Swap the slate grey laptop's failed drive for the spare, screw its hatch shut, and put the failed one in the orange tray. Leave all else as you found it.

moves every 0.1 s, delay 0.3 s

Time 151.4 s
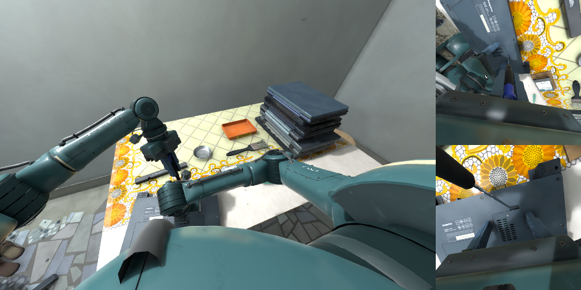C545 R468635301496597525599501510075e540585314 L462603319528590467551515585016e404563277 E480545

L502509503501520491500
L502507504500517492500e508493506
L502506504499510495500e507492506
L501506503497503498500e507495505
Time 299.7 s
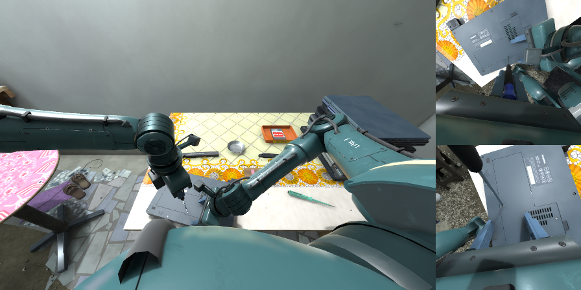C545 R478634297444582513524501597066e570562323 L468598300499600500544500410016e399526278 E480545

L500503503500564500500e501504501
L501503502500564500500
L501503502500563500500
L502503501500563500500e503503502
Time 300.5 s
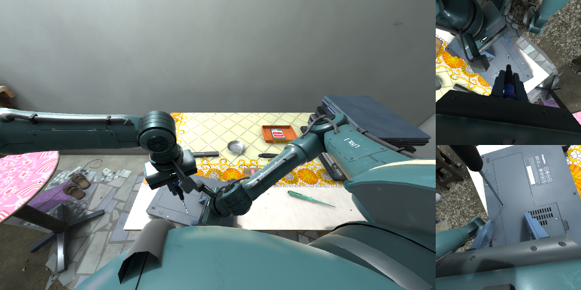C545 R478634297444582513524501597066e570562323 L469598301499600500406499466016e399528279 E480545

L501503499499558500500
L500501499500535499500
L500500500500505499500
L499499501500474499500e500495499
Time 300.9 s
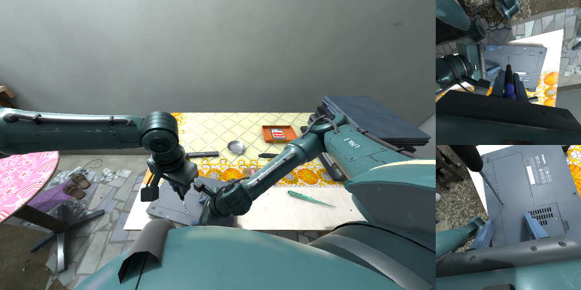C545 R478634297444582513524501597066e570562323 L470598301499600500421499562016e400529279 E480545

L499499501500451500500
L498500501500441500500
L498500500500438500500
L498500500500438500500e499496499
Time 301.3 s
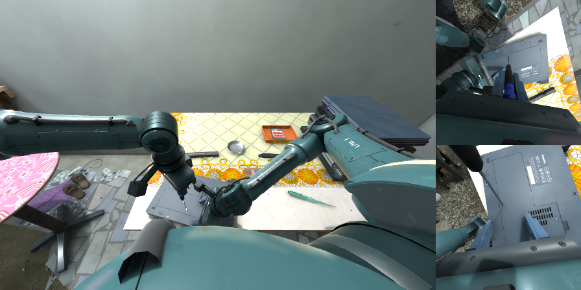C545 R478634297444582513524501597066e570562323 L470598301500600500423500564016e399528279 E480545

L498500500501438500500
L498500500501438500500
L498500499500439500500e500496499
L499500498500438500500
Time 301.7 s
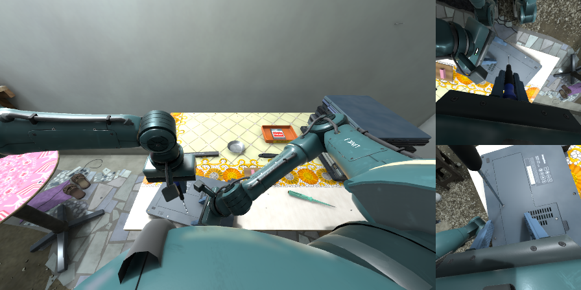C545 R478634297444582513524501597066e570562323 L469598301500600500401500483016e399527278 E480545

L500500498500438500500
L500500498500438500500e501496500
L500500499500438500500
L500500499500439500500
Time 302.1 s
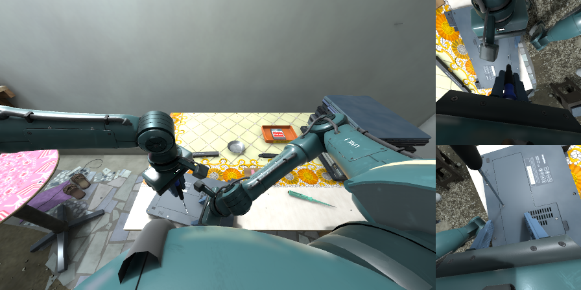C545 R478634297444582513524501597066e570562323 L468597300499600500450500413016e399526278 E480545

L500500499501439500500e502496500
L501500498501438500500
L502500499501438500500
L502501499500439499500e501496500
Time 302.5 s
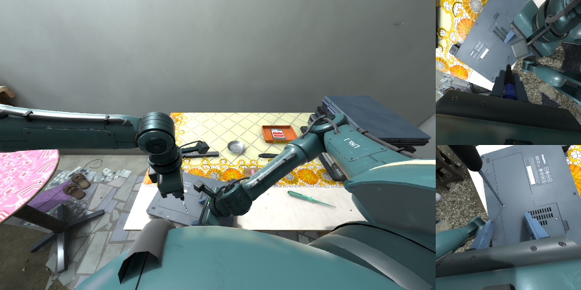C545 R478635297444582513524501597066e570562323 L468598299499600500546500411016e399524278 E480545

L501500500500439499500
L501500500500439500500
L502500501500439500500e504493501
L502500501501439500500
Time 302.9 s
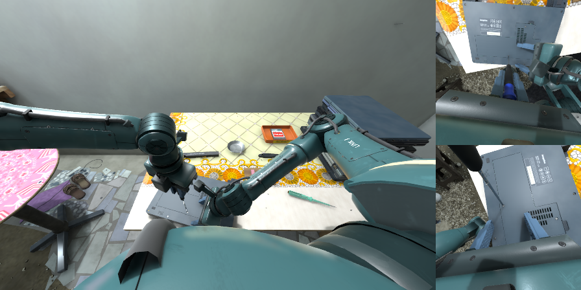C545 R478634297444582513524501597066e570562323 L469598299499600500595501468016e400523278 E480545

L502500502501438500500
L501500501501438500500
L501500502500441499500e504493500
L500502501500463499500
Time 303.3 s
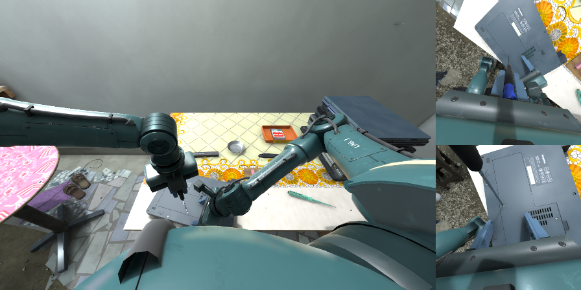C545 R478635297444582513524501597066e570562323 L470598299499600500579501562016e401520279 E480545

L500503501500486500500
L499503500
hold
L499503500500500500500
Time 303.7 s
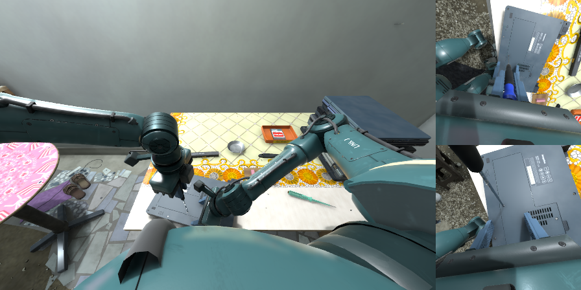C545 R478635297444582513524501597066e570562323 L470598300500600500525500597016e402518278 E480545

hold
L499503500500504500500
L499504499500525500500
L498505499500548500500
L498505499500561500500
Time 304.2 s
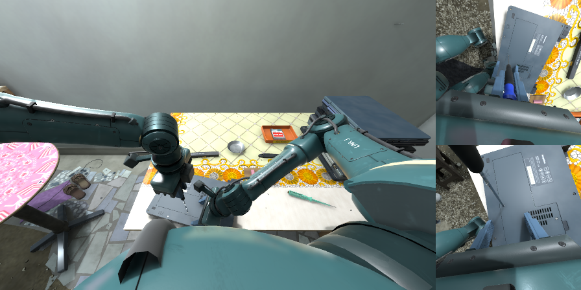C545 R478635297444582513524501597066e570562323 L470598300500600500523500597016e402518279 E480545

L497505499500564500500e499506500
L497505499500564501500
L497505500500564501500
L497505500500564500500
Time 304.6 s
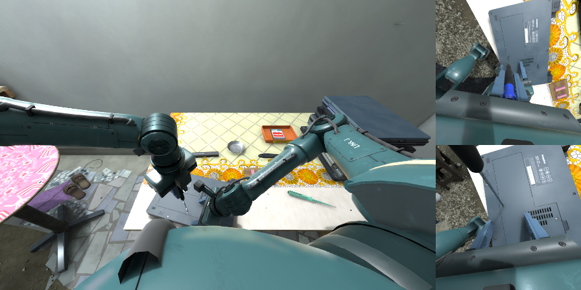C545 R478635297444582513524501597066e570562324 L470598299500600500578500563016e401521278 E480545

L497505501500564500500e499506500
L498505501500563500500e499504500
L498505502500564500500e499504500
L498505502500564500500
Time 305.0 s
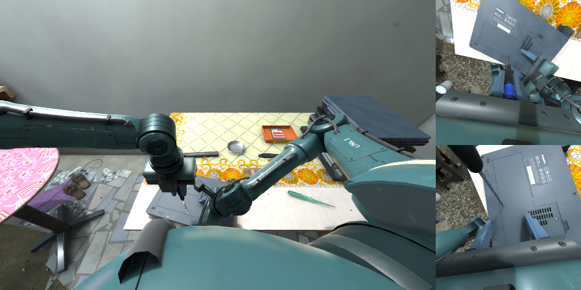C545 R478634297444582513524501597066e570562324 L469598299500600500599500489016e400523278 E480545

L498505502500563500500
L499505502500563500500
L500505502500563500500e500505501
L500505502500564500500e501503501
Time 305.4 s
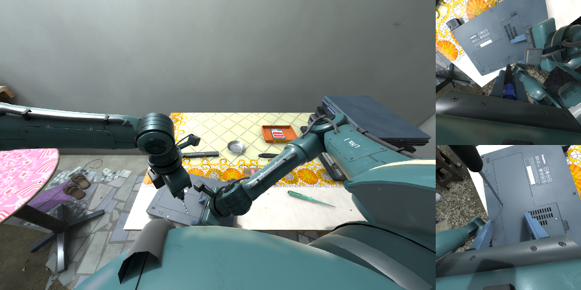C545 R478634297444582513524501597066e570562324 L468598300500600500543500410016e399524278 E480545

L500505502500562500500e501504501
L500505502500548500500e500506501
L500505501500532500500e500505501
L500505501500523500500e501503501
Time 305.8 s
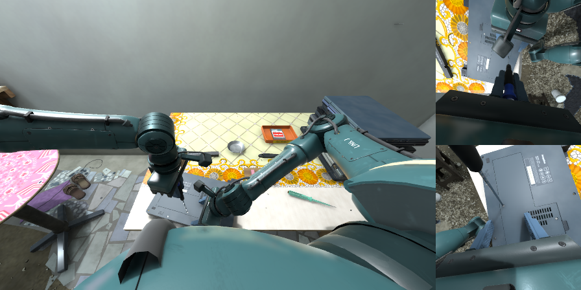C545 R478634297444582513524501597066e570562324 L468598300499600500458500409016e399525278 E480545

L500505501500522500500
L500505500500522500500
L500505500500524500500
L501505500500538500500
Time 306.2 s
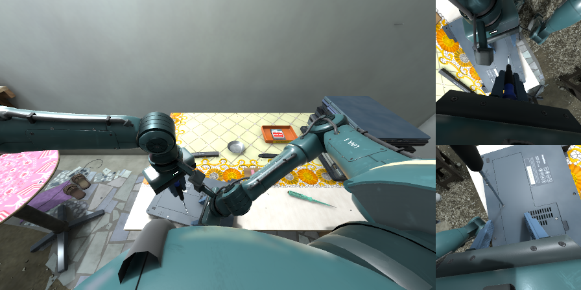C545 R478635297444582513524501597066e570562324 L468598301499600500425500434016e399526278 E480545

L501505501499553500500e500504501
L502505500499561500500e503502502
L502505500499564500500e500503501
L501505499500563500500e501505501
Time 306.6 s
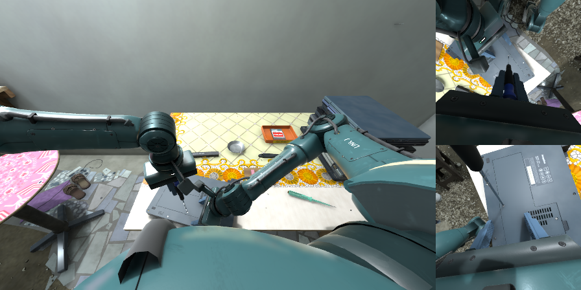C545 R478635297444582513524501597066e570562324 L469598301499600500405499468016e399527279 E480545

L501505499499560500500e500506501
L500505499500539500500e499504500
L500505499500516500500
L499505500
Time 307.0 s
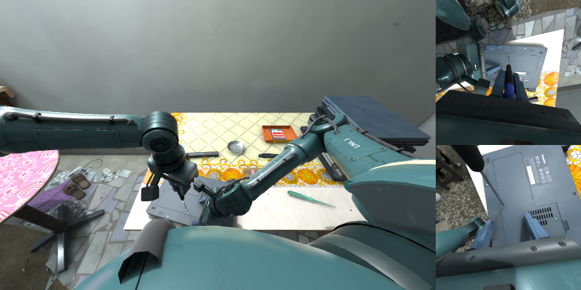C545 R478634297444582513524501597066e570562324 L470598301499600500415499552016e400527279 E480545

hold
L499505500499500500500
L499502500500496500500
L499500500500489500500
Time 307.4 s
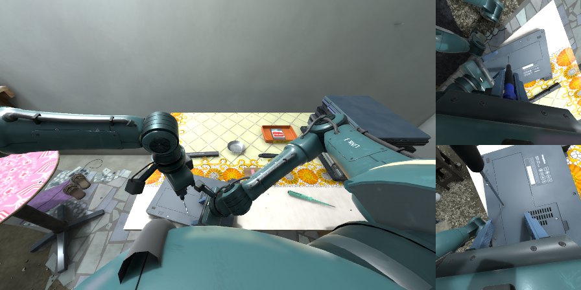C545 R478634297444582513524501597066e570562324 L470598301499600501437499578016e400527279 E480545

L499499500500470500500
L498499501500451500500
L498500501500441500500e499496499
L498500501500439500500
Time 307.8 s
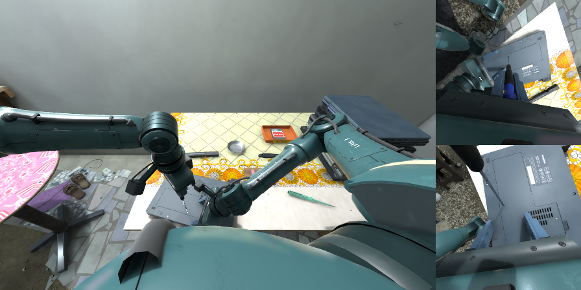C545 R478634297444582513524501597066e570562323 L470598301499600500429499570016e400527279 E480545

L498500500501439500500
L498500500501439500500e499497499
L498500499500439500500
L499500499500438500500e500494499
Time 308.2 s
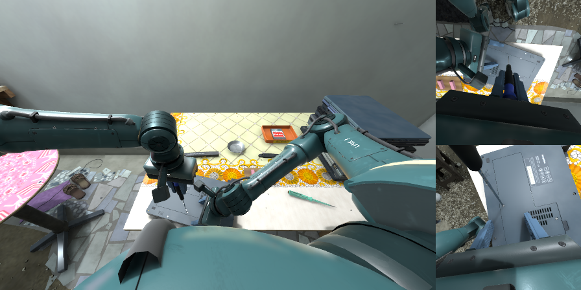C545 R478634297444582513524501597066e570562323 L469598301499600500400499494016e399526278 E480545

L499501498500438500500
L499500498501438500500
L499500498501439500500e500495499
L500500499500439500500
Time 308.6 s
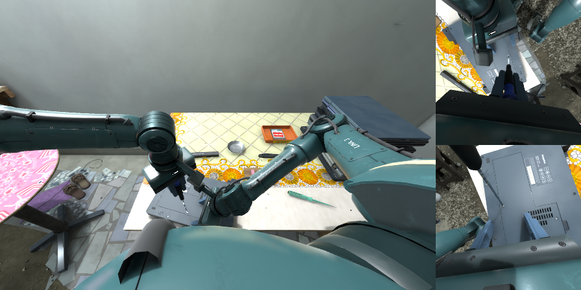C545 R478635297444582513524501597066e570562323 L468598301499600500433499426016e399525278 E480545

L501500499500438499500
L501500499500439500500e501494500
L501500498500439500500
L501500499500438500500
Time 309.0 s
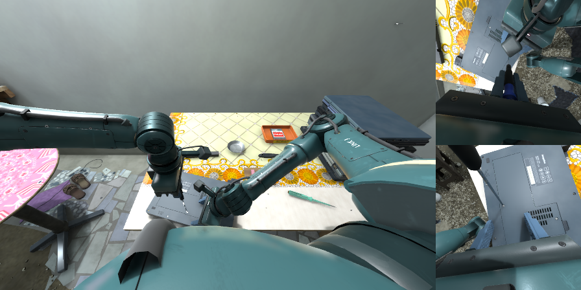C545 R478634297444582513524501597066e570562323 L468597300499600500515500401016e399523278 E480545

L501501499501438500500e503494500
L502500500501438500500
L502500500501438500500
L502500501500439499500e502494500
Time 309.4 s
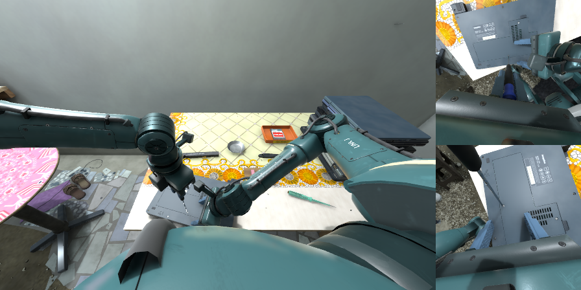C545 R478635297444582513524501597066e570562323 L469598299499600500591500458016e400521278 E480545

L502500501500438499500
L502500501500438500500
L501500502500439500500e504492500
L500500502501443500500
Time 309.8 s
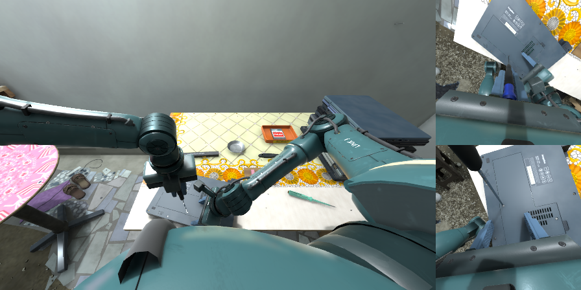C545 R478634297444582513524501597066e570562323 L469598299499600500594501533016e401519278 E480545

L500502501501463500500
L500504500500486500500
hold
L500503500
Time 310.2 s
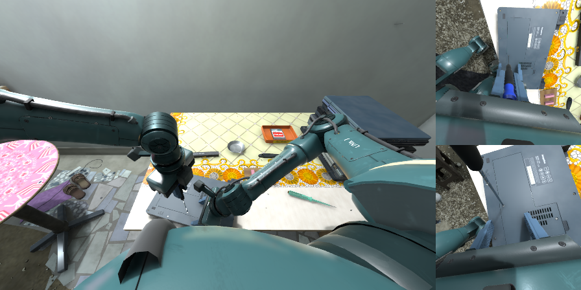C545 R478634297444582513524501597066e570562323 L470598300499600500528500596016e403516278 E480545

hold
hold
L500504499500525500500
L499505499500550500500
L498505499499562500500e496508500
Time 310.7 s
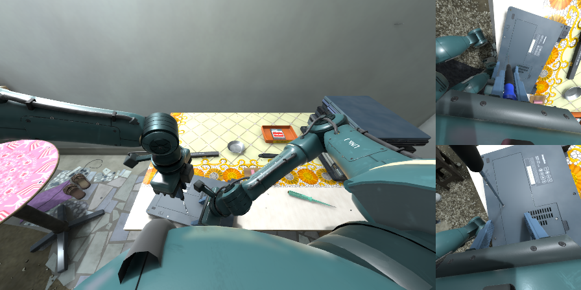C545 R478635297444582513524501597066e570562323 L470598300499600500523500597016e403516278 E480545

L498505499499561500500e496507500
L498505499499548500500e497506500
L499505499499532500500e499506501
L499505499499524500500e498504500
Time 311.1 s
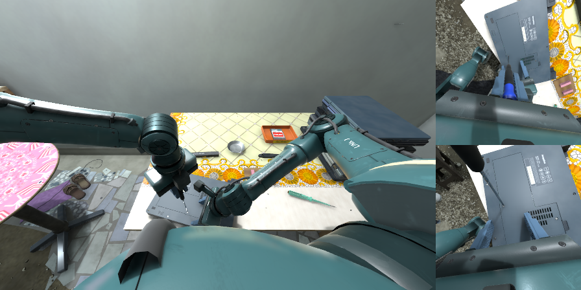C545 R478634297444582513524501597066e570562323 L470598299499600501584500555016e402518278 E480545

L499505499499522500500
L498505499499522500500
L498505499499524500500
L498505500499538500500
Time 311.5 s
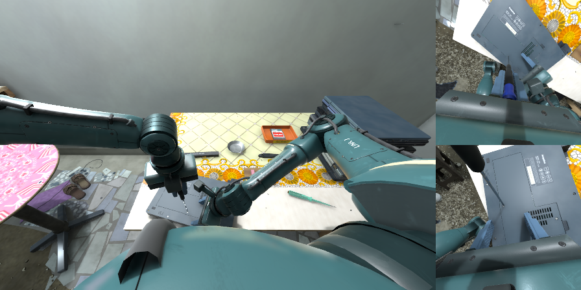C545 R478634297444582513524501597066e570562323 L469598299499600501597501522016e402519278 E480545

L498505500499554500500e498505500
L498505500499562500500
L498505500499560501500
L498505500499548501500
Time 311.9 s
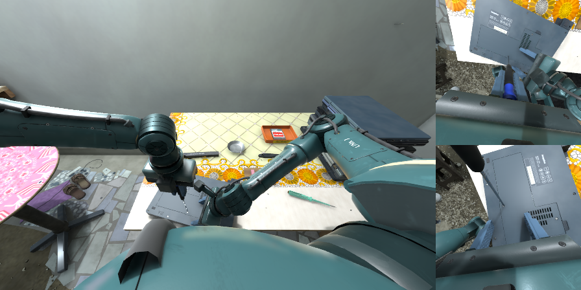C545 R478634297444582513524501597066e570562323 L469598299500600501594500467016e400520278 E480545

L498505501499532500500
L498505500499524500500
L499505500499522500500e502500501
L499505500500522501500e501501501
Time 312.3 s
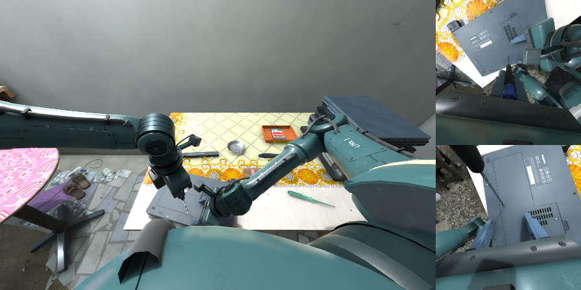C545 R478634297444582513524501597066e570562324 L468598300500600501554501416016e399523278 E480545

L499505500499525501500e500503501
L499505501499538501500e499505501
L499505501499553501500e499505501
L499505502499562501500e499505501
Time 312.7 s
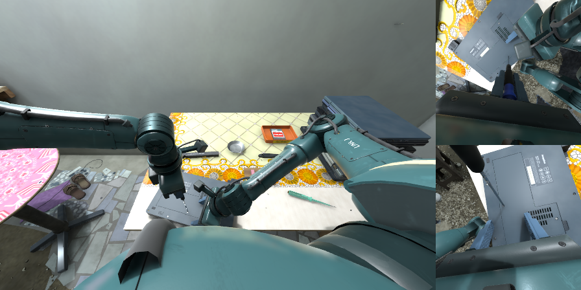C545 R478634297444582513524501597066e570562324 L468598300500600501525501403016e399523278 E480545

L499505502499561500500e500506501
L500505501499547500500
L500505500500532500500
L500505500500524500500
